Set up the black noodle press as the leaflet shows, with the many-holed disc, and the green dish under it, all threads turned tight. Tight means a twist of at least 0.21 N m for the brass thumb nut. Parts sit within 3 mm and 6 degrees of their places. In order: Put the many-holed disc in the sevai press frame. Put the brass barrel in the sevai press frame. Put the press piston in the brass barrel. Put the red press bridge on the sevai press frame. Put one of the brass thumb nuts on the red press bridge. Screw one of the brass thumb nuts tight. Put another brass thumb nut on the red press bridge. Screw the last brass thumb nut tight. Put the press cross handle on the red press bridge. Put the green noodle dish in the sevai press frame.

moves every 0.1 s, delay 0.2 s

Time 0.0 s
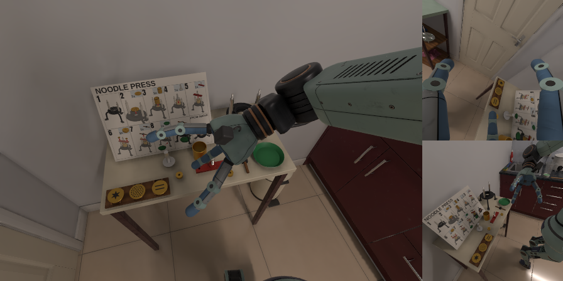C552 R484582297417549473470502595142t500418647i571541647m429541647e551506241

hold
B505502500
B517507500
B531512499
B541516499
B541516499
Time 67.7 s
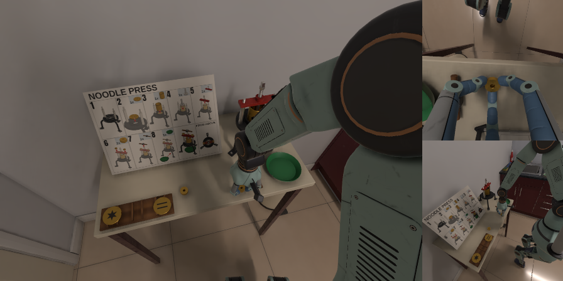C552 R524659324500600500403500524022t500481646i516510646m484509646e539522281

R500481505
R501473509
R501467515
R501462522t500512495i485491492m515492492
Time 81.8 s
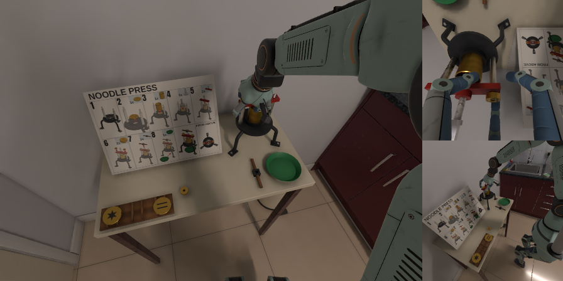C552 R527610374490590543405478524059t500464646i531518646m468524647e546516270

R509500498m503494499
R511500495
R510499491m505494499
R507499488m507495498
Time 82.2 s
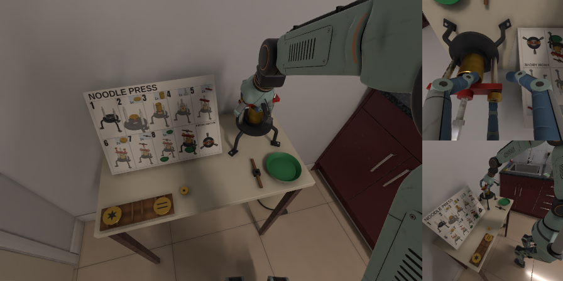C552 R529610373490590543405478524059t500464646i531518646m466521647e547515270

R502499486m509496498
R496499487
R491499489m506500499
R488500494m504502500
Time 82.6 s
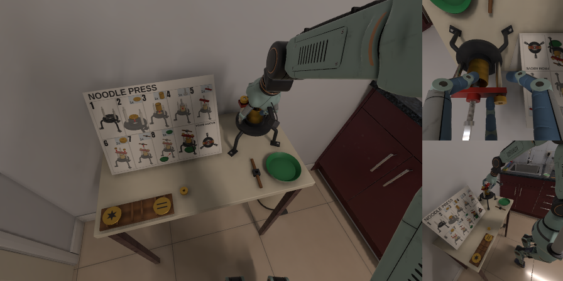C552 R532610369490590543405478524056t500464646i531518646m467513646e548514266

R486500498m502504501
R486501503m500507502
R488502509m497510502
R492503514m494512503
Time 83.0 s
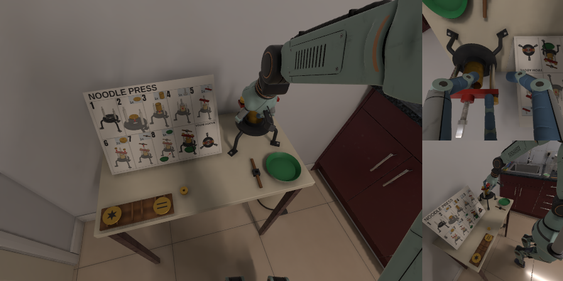C552 R528609366490590543406478524050t500464646i531518646m473508644e547513264

R497503517m490515504
R503503516m486511504
R508502512m487509503
R512500507m492504501
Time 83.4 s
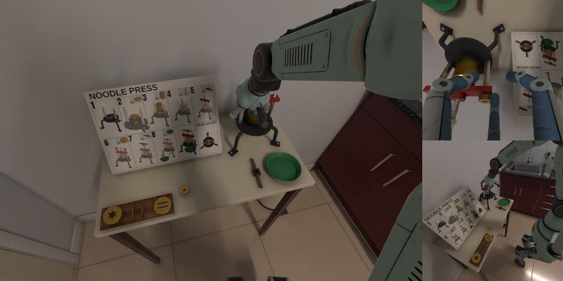C552 R525609370490590543405478524051t500464646i531518646m478519645e546514268

R513499501m496497500
R512499496m501493499
R510499492m504493499
R506499489m507492499
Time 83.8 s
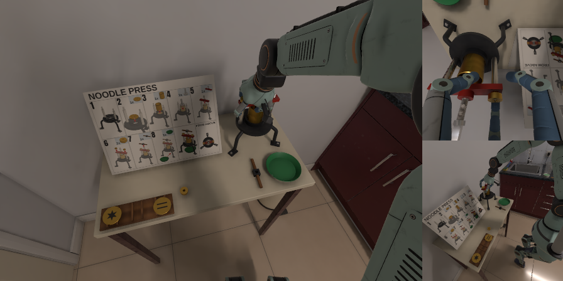C552 R529610373490590543405478524061t500464646i531518646m465526647e547515270

R501499487m509493498
R496499486m511494498
R491500486m511497498
R487500490m509499499
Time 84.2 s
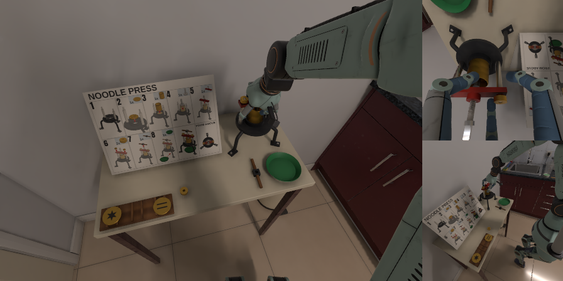C552 R532610369490590543405478524060t500464646i531518646m462517647e548514266

R484500497
R484500504m503505500
R487501510m500507501
R492502514m497510502
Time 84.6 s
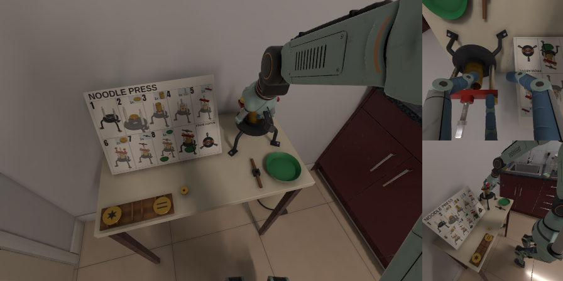C552 R528609366490590543406478524051t500464646i531518646m473510645e547513264

R497502517m493511503
R504502516m490507503
R510502512m492505502
R513500507m494503501
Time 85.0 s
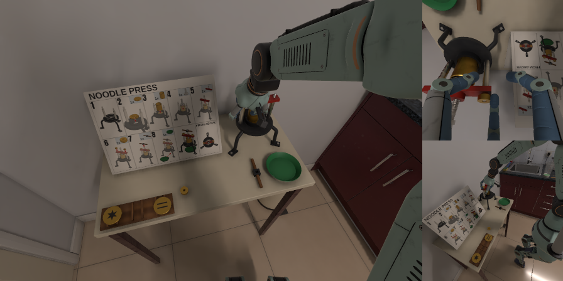C552 R524610371490590543405478524052t500464646i531518646m476519645e546515268

R514500502m496501501
R513499496m498499500
R511498491m500497500
R508499487m502495500
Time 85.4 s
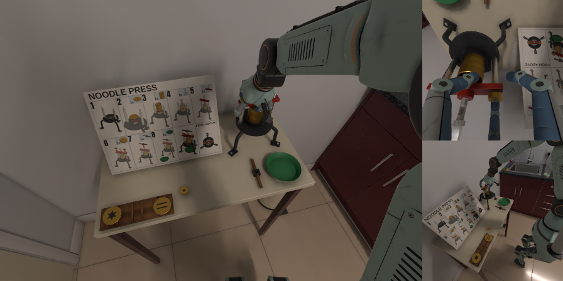C552 R529610374490590543405478524059t500464646i531518646m467525647e547516270

R502499484m504493499
R496500484m507494499
R490499487m508497498
R485500492m508499499
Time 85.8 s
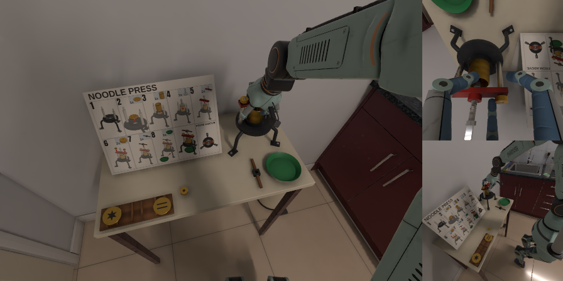C552 R533610369490590543405478524060t500464646i531518646m462519648e548514266

R483501498m507504499
R483501504m506508500
R485501511m502511501
R489501515m498513503
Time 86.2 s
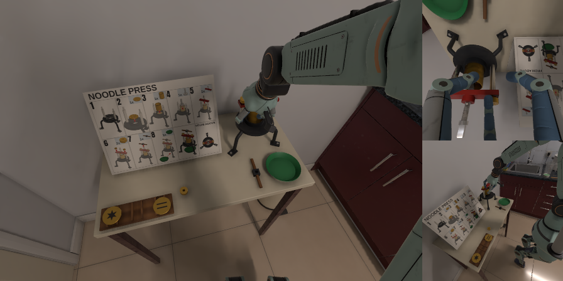C552 R528609365490590543406478524052t500464646i531518646m470508645e547513263

R496503518m492512504
R504503516m490507503
R510501512m493505501
R508498509498500499500t500510500i491495500m499496500
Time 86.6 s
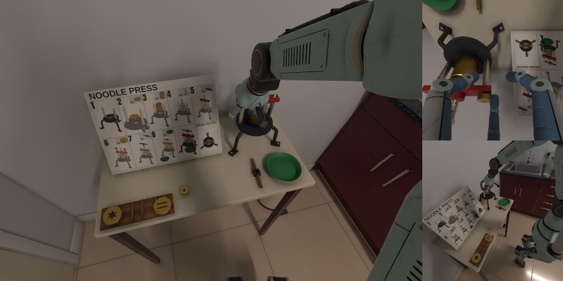C552 R524610371490590543405478524054t500464646i531518646m474520646e546515268

R503497508493500498500t500504499i495497499m506491498
R499495508489500497500t500509497i488493496m515487495
R499494507485499496500t500504500i496498500m503496500
R499494505483499496500t500502501m497501501
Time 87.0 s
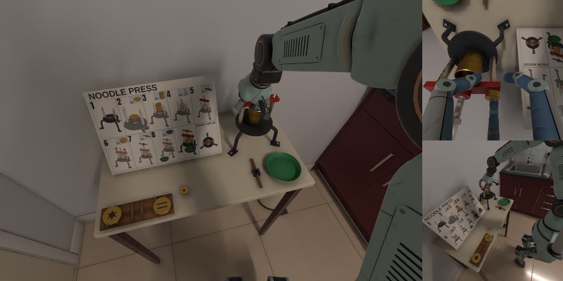C552 R527609375491592538405480525048t500470646i526515646m470519647e545517273

R499493504483499496500t500502501
R499494506484498496500t500504499i496497499m506496499
R498496508487497496500t500510496i487493495m516491495
R498497507491498497500t500516493i481489490m522487490
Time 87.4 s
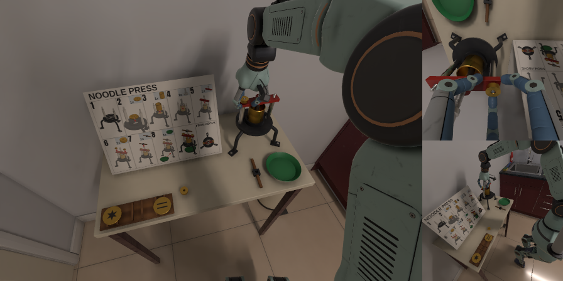C552 R527607376496599514404492527041t500472647i522513646m473516646e543524285

R499499504496498499500t500515494i484491492m517490492
Rt500493504i506505503m493504504
Rt500491504i507506503m491505505
Rt500491504i507506503m491506504
